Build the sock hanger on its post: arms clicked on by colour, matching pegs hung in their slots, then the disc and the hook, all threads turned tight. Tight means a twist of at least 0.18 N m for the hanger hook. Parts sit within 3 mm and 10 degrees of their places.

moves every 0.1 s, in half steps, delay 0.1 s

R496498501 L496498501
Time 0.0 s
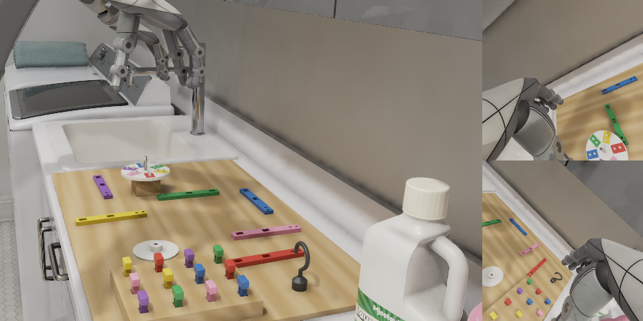C517 R466542471500600500582500558104t509490633i525612635m507613635r489613631e408551404 L443562602500600500418500442103t509510633i525388635m506387635r489387631e351520639

R491518507 L476512500
R485550518 L445532501
R479574527 L425546502
R477578531 L418548503
R477578529 L419550501
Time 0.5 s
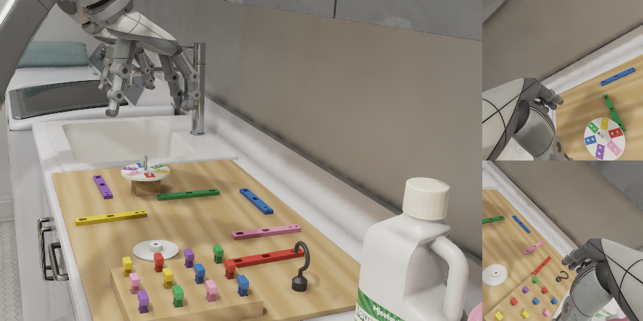C517 R463553475500600500582500558104t509490633i525612635m507613635r489613631e407558404 L432569602500600500418500442103t509510633i525388635m506387635r489387631e346522644

R479580527 L421548501
R479580527 L423550502
R479578527 L421548501
R482556521 L439536500
R490526511 L469516501
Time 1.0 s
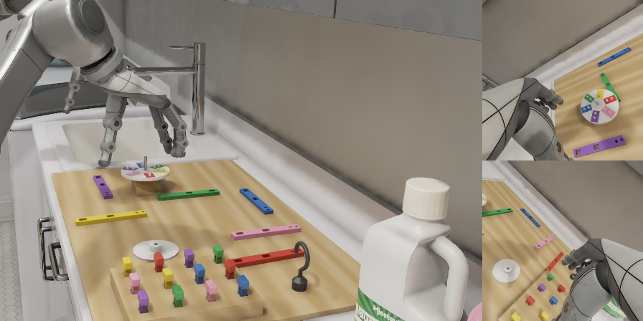C517 R459575483500600500582500558104t509490633i525612635m507613635r489613631e405571402 L412583603501600500418501442103t509510633i525388635m506387635r489387631e335526654

hold
R498498500
hold
hold
hold
R494494501 L494496501
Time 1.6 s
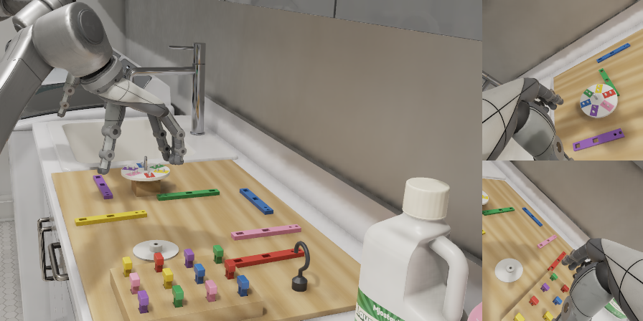C517 R458576483500600500582500558104t509490633i525612635m507613635r489613631e404573402 L410584603500600500418500442103t509510633i525388635m506387635r489387631e334527655

R494494501 L494496501
hold
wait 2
L496500499
L493502495496500501500
L486506488489498502500e497504504
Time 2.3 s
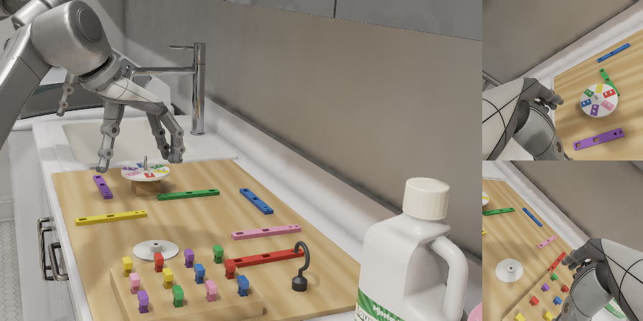C517 R458576484500600500582500558104t509490633i525612635m507613635r489613631e404573402 L410584603500600500418500442103t509510633i525388635m506387635r489387631e334527656

L479510480481496505500e493502505
L472512473474494508500e491504507
L467514464468492509500e488508510
L463512455460488512500e484506512
L456508448453484515500e482506513
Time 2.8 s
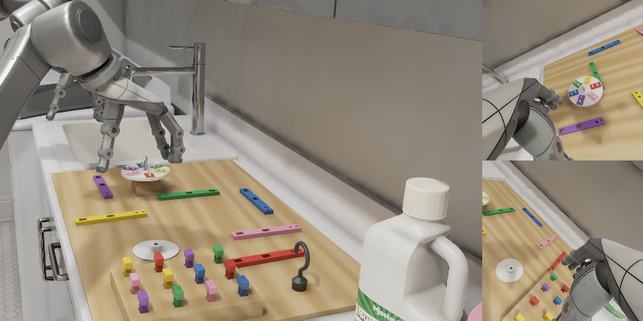C517 R458576483500600500582500558104t509490633i525612635m507613635r489613631e404573402 L405587596495598481421485440103t509510633i525388635m506387635r489387631e332527657

L453502444446480518500e477508515
L453492438440474521500e475510516
R496498499 L456480434433468525500e473512518
L460464435428460529500e471510516
L470448438426454532500e467510519
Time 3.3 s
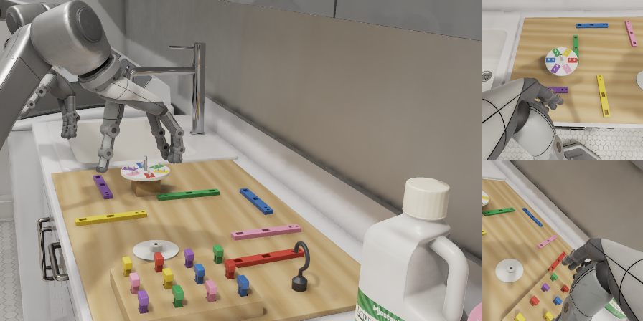C517 R458576483500600500582500558104t509490633i525612635m507613635r489613631e404573402 L393585578489575435441442444103t509510633i525388635m506387635r489387631e325529661

L483430444421450536500e465510519
L499414457421444540500e462510520
L514406476418438543500e461512518
L533406499417434547500e459512518
L548408526416428553500e457512517
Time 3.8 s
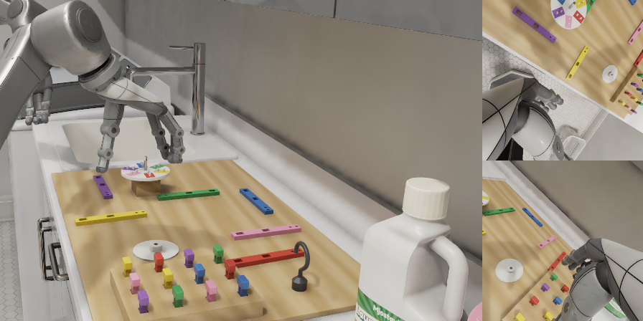C517 R458576483500600500582500558104t509490633i525612635m507613635r489613631e404573402 L392564563516515403488402483103t509510633i525388635m506387635r489387631e316529665

L561412550416426555500e457512515
L568420570418426553500e459508514
L569432586420428554500e462504510
L563448599424430554500e462506510
L555472610428430557500e462504508
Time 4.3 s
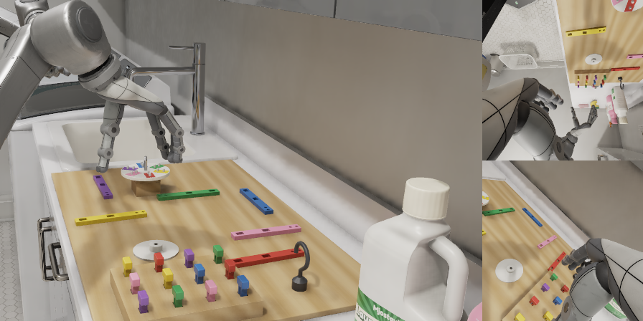C517 R458576483500600500582500558104t509490633i525612635m507613635r489613631e404573402 L412541578577477440522422558103t509510633i525388635m506387635r489387631e304530669

L543498619429430559500e463500506
L529526620431432562500e463500506
L511550615435436562500
L495568607439438563500e465500504
L476582595443440566500e467500503
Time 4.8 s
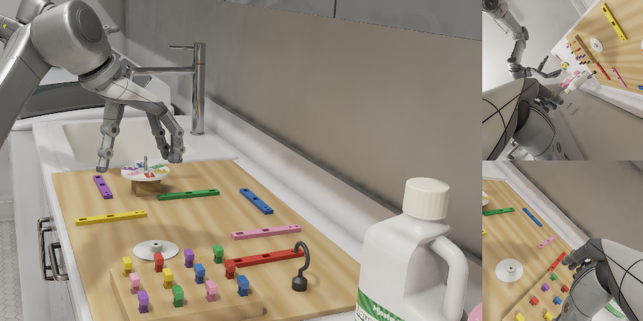C517 R458576483500600500582500558104t509490633i525612635m507613635r489613631e404573402 L424544611599512504498482598103t509510633i525388635m506387635r489387631e294529670

L459590578447446566500e469498501
L443596562449450565500e469498501
L432592546453454561500e472496499
L424584528458460558500e476494498
L422576516462464557500e480496499
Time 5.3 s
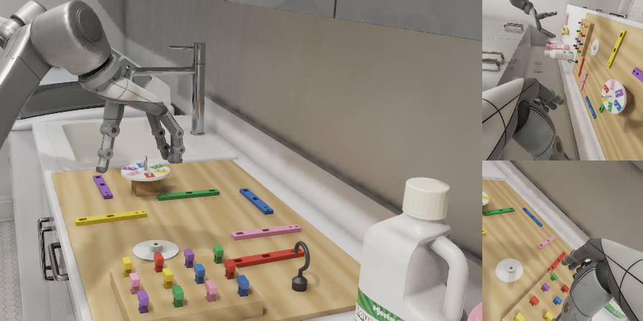C517 R458576483500600500582500558104t509490633i525612635m507613635r489613631e404573402 L412571631566571525452514586103t509510633i525388635m506387635r489387631e285529671

L422568505465468553500e482494497
L424556496470474548500e484494497
L429544490475478542500
L435536487478482537500
L445528487483486530500
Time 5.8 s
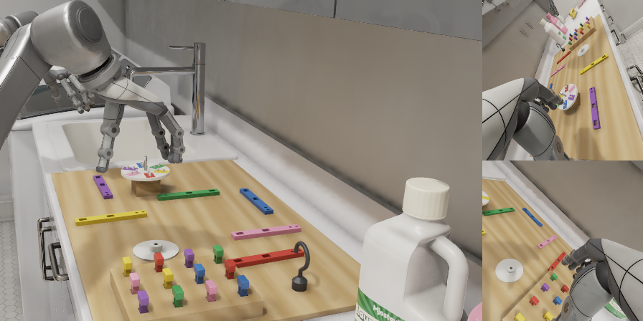C517 R458576483500600500582500558104t509490633i525612635m507613635r489613631e404573402 L390589632521597511424509565103t509510633i525388635m506387635r489387631e279528670

L457518491486488524500
L469512493489492518500
L479506494494496511500
L488502496
L496500497500500502500
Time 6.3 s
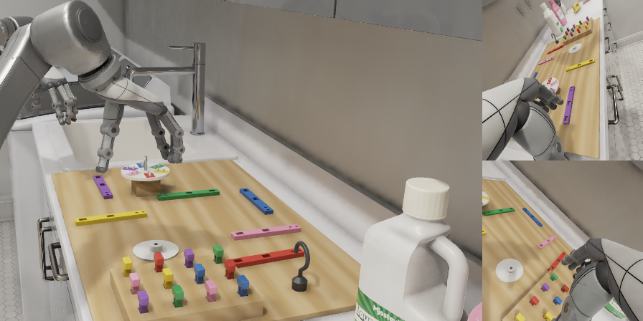C517 R458576483500600500582500558104t509490633i525612635m507613635r489613631e404573402 L379595629501600500418500557103t509510633i525388635m506387635r489387631e276527670

hold
L498498500
hold
R496498501
R497500508500496500500
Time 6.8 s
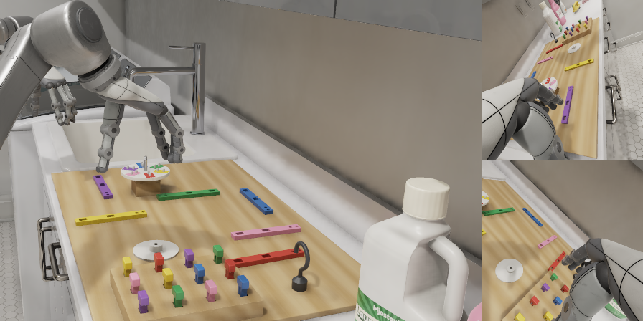C517 R458576483500600500582500558104t509490633i525612635m507613635r489613631e404573402 L379595629500600500418500557103t509510633i525388635m506387635r489387631e277527670

R497504520500492500500
R497506530502488502500e516498511
R495510542502482502500e523500518
R493514554502478502500e529500523
R490514563504474503500e532498526
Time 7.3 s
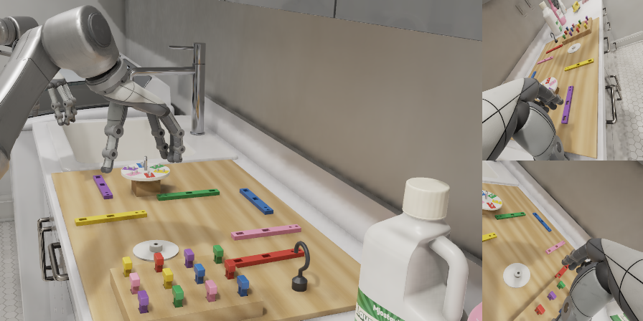C517 R458578491498600500575501567104t509490633i525612635m507613635r489613631e407573404 L379595629500600500418500557103t509510633i525388635m506387635r489387631e277527670

R486516571504470503500e537496532
R483518578504466503500e541492537
R480518584504462503500
R478518588504462503500e547488546
R473516589504460503500e545482544
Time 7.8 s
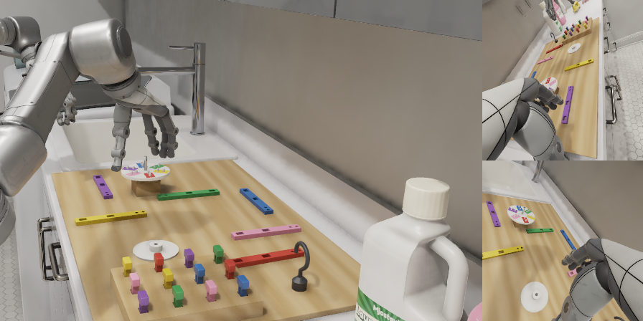C517 R454583511495600500551502586104t509490633i525612635m507613635r489613631e417570412 L379595629500600500418500557103t509510633i525388635m506387635r489387631e277527670

R470516586504460503500e543476546
R466516584504462501500e541470547
R465516579504462501500e539466547
R466514571504464501500e535464544
R469514564504466501500e531458544 Le504506501
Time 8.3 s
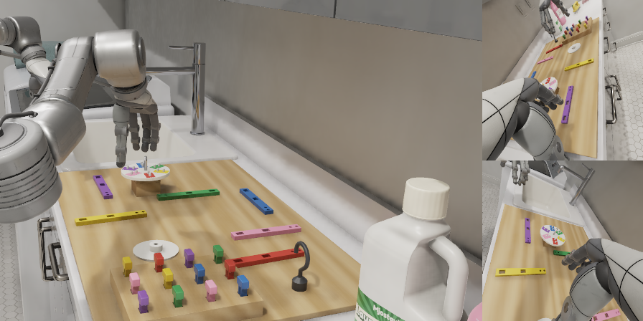C517 R446588533493600499518502598104t509490633i525612635m507613635r489613631e428562425 L379595629500600500418500557103t509510633i525388635m506387635r489387631e277527670

R471514556504468501500e526454541 Le504502501
R474512548504472499500e522450540
R479510541502476498500e518446537
R482510534502480498500e513450531
R488508526503482496500e509448530
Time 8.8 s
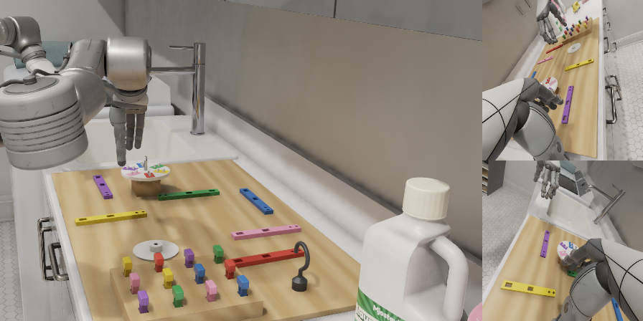C517 R440592547494600498492501600104t509490633i525612635m507613635r489613631e435549435 L379595629500600500418500557103t509510633i525388635m506387635r489387631e277527670

R493508517503484496500e504450523
R498504512503488496500e502454523
R501504508503492496500e501462518
R503502505501494496500e499464516
R504502501501494496500e498466514
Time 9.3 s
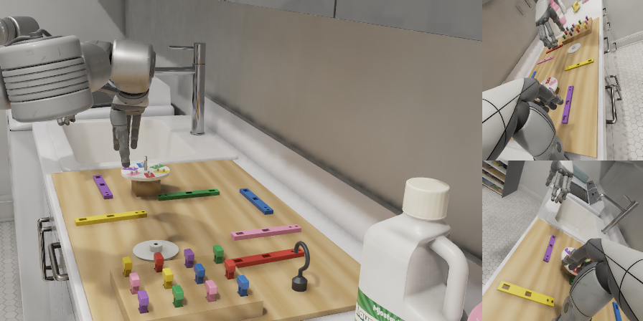C517 R440594551497600499480500598104t509490633i525612635m507613635r489613631e435537441 L379595629500600500418500557103t509510633i525388635m506387635r489387631e277527670

R504500501e498472510
R502498498502498498500e498478510
R502498498502498498500e499484508
Re499490506
R500498498500500498500
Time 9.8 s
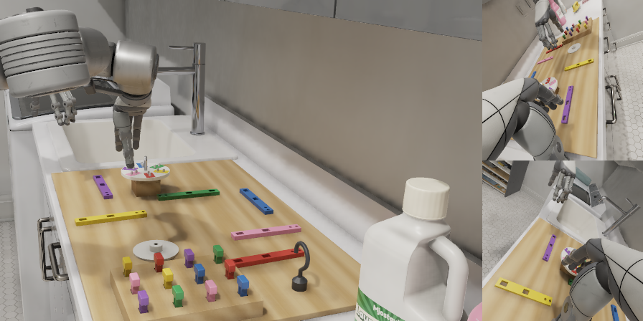C517 R442595551499600500477500597104t509490633i525612635m507613635r489613631e434529442 L378595629500600500418500557103t509510633i525388635m506387635r489387631e277527670

hold
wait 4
R498500498
hold
hold
hold
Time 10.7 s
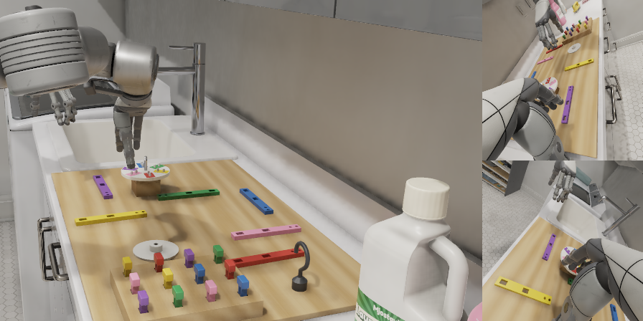C517 R442595551500600500477500597104t509490633i525612635m507613635r489613631e434529442 L379595629500600500418500557103t509510633i525388635m506387635r489387631e277527670

B502500498
B510502491
R500500500 B522505481
B534507472
B542507466
B545508463
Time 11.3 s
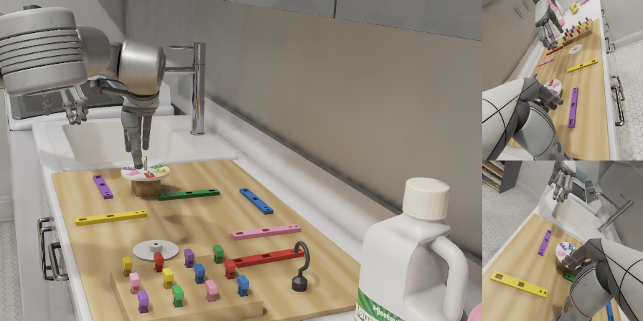C517 R449595549500600500482500598104t509490633i525612635m507613635r489613631e436529442 L389594630500600500421500561103t509510633i525388635m506387635r489387631e291527677

B545508462
B541507465
B533506472
B522504481
hold
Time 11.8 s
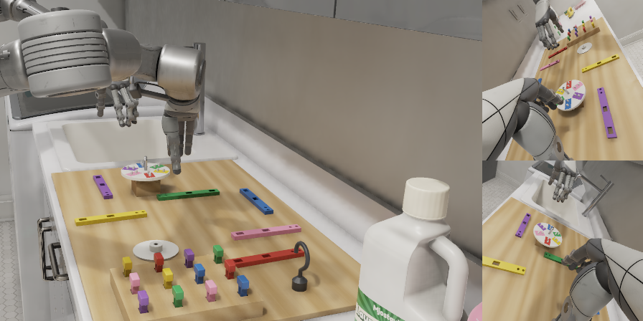C517 R469595546500600500495500600104t509490633i525612635m507613635r489613631e441529440 L420595634499600500429500570103t509510633i525388635m506387635r489387631e326527692

hold
hold
hold
hold
hold
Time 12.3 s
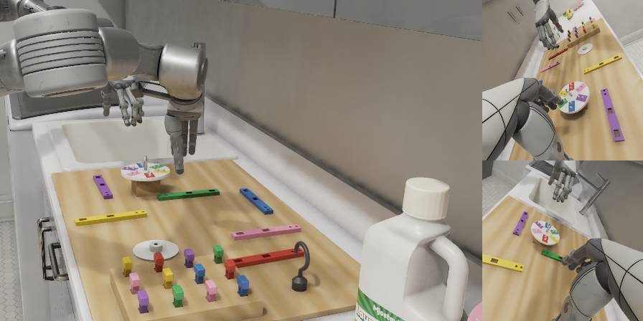C517 R470594545500600500496500600104t509490633i525612635m507613635r489613631e442529439 L422594633500600500430500572103t509510633i525388635m506387635r489387631e331527693

hold
hold
L494496498
hold
hold
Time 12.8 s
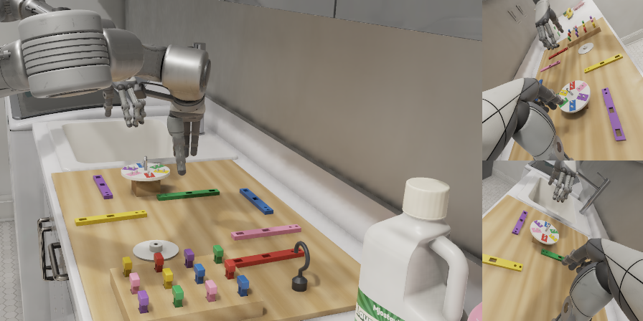C517 R471595545500600500496500600104t509490633i525612635m507613635r489613631e442529440 L423595634500600500430500572103t509510633i525388635m506387635r489387631e331527693

hold
hold
R498500500e506494504 L498500498e506494502
R496500498e508488506 Le508488502
Re508484506 Le510486502
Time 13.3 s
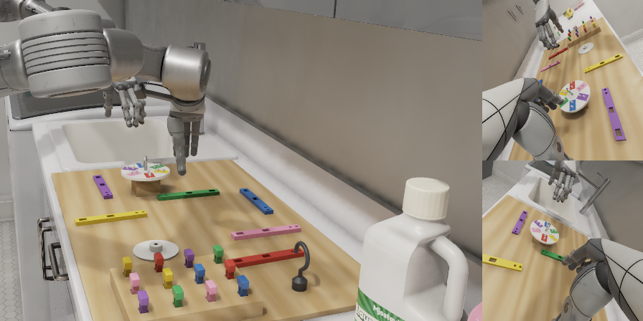C517 R471595545500600500496500600104t509490633i525612635m507613635r489613631e442528440 L423595634500600500430500572103t509510633i525388635m506387635r489387631e331527694

Re508484506 Le510486504
Re510480508 L498500500e510482504
Re512478508 Le512480504
Re512478508 Le512480504
Re512478508 Le514480504
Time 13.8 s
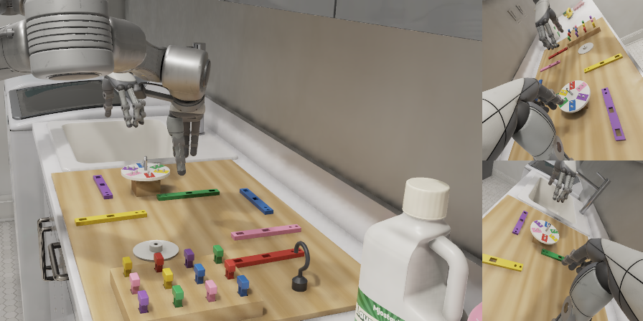C517 R471595545500600500496500600104t509490633i525612635m507613635r489613631e444523440 L423595634500600500430500572103t509510633i525388635m506387635r489387631e333522694

Re512476508 Le514478504
Re512476510 Le514478504
Re512478510 Le512482504
R498498500e510480510 Le512484502
Re510482508 Le512486502
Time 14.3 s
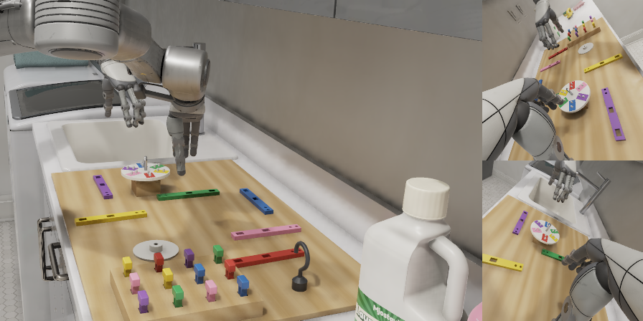C517 R471595545500600500496500600104t509490633i525612635m507613635r489613631e446516442 L423595634500600500430500572103t509510633i525388635m506387635r489387631e335516695

Re508486508 L498496498e510488502
Re508488508 Le510488502
Re506492506 Le508492502
R498496498
Re504496506 Le506498500
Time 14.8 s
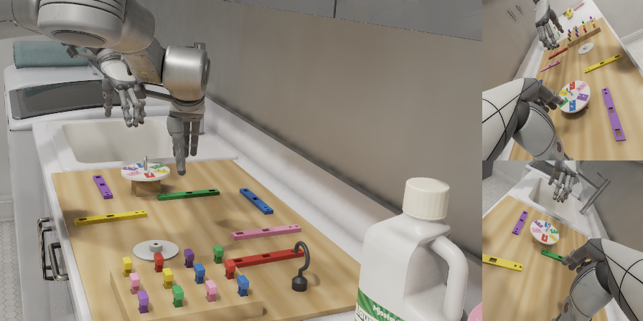C517 R471595545500600500496500600104t509490633i525612635m507613635r489613631e447512443 L423595634500600500430500572103t509510633i525388635m506387635r489387631e337512696

R498496500
hold
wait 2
E502500
E514500
E530500
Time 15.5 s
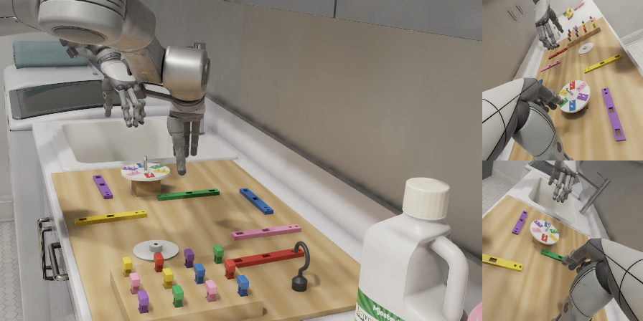C517 R471595545500600500496500600104t509490633i525612635m507613635r489613631e447511443 L423595634500600500430500572103t509510633i525388635m506387635r489387631e337512696

E539500
E531500
hold
hold
hold
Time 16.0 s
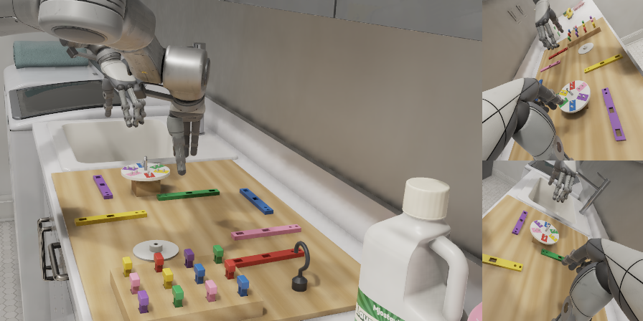C517 R471595545500600500496500600104t509490633i525612635m507613635r489613631e447511443 L423595634500600500430500572103t509510633i525388635m506387635r489387631e337512696

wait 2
L496498500
hold
Rr500498500
Rr499479500
Ri501500500r499445485
Rr500438458
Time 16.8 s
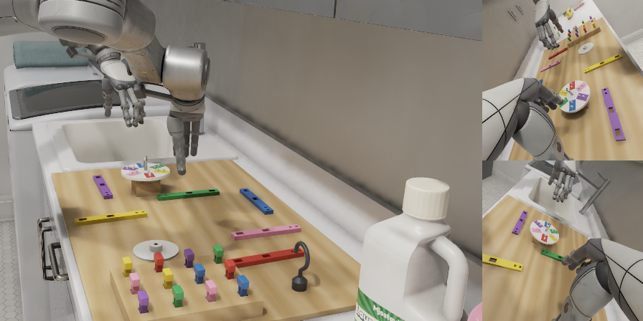C517 R471595545500600500496500600104t509490633i525612635m507613635r488606632e447511443 L423595634500600500430500572103t509510633i525388635m506387635r489387631e337512696

Rr501458444
Rr502486459
hold
Rr501501495
hold
